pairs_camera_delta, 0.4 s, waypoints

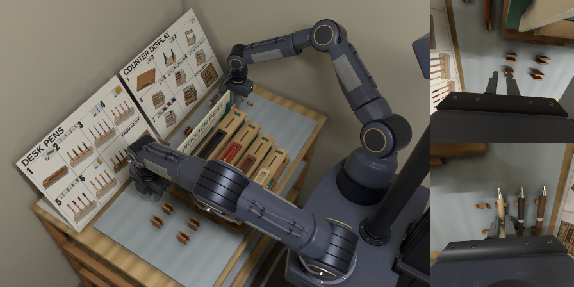R 79 -157 1640, -1 61 79, -84 -43 33, 12. L -185 156 1287, 0 61 79, 84 43 -33, 18. Base. Camera 2058, 1 -61 -79

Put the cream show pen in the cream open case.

R: position x=+62 y=-9 z=-128 rotation rx=+0.1 ry=+0.0 rz=+0.0 grip=-12 | L: position x=+0 y=+0 z=+0 | base forward=+0 left=+0 turn_left=+0.0
